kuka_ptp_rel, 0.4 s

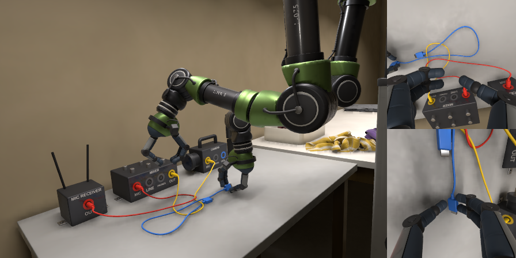R joints -55 4 82 8 -92 51, 362 111 24, 50 3 -87, 87 5 50, 16, tips 0 -17 145, 12 16 146, -12 17 146. L joints 8 -12 118 -35 -86 -122, 401 331 152, 0 0 -100, 34 94 0, 24, tips 0 21 130, 12 -20 130, -12 -20 131. Torso joints 747. Base. Camera -209 768 385, 73 -66 -18, -68 -73 -7

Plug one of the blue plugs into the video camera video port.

R: PTP_REL {A1 3.84, A2 3.95, A3 -4.56, A4 4.74, A5 -4.65, A6 -3.43}
R: GRIP(16.3)
L: PTP_REL {A1 -0.03, A2 -0.02, A3 0.05, A4 -0.02, A5 -0.03, A6 0.01}
L: GRIP(24.2)
